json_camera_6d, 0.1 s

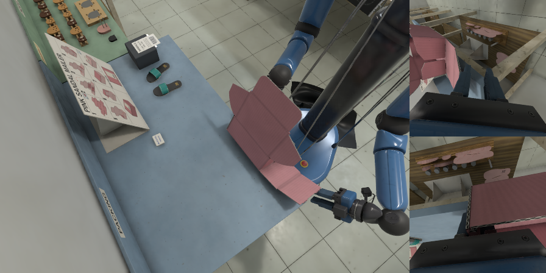R 169 -70 959, -42 63 65, 55 75 -38, 13. L 395 211 834, -64 -14 75, 18 93 33, 29. Base. Camera 1657, -3 -43 -90
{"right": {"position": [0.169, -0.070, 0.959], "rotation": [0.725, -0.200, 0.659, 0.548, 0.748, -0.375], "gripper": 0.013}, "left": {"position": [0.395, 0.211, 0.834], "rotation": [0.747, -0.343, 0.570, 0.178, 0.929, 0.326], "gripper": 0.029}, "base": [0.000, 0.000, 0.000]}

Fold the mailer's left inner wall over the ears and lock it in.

{"right": {"position": [0.169, -0.068, 0.959], "rotation": [0.726, -0.200, 0.658, 0.548, 0.747, -0.377], "gripper": 0.000}, "left": {"position": [0.398, 0.185, 0.811], "rotation": [0.758, -0.340, 0.557, 0.183, 0.930, 0.319], "gripper": 0.054}, "base": [0.000, 0.000, 0.000]}
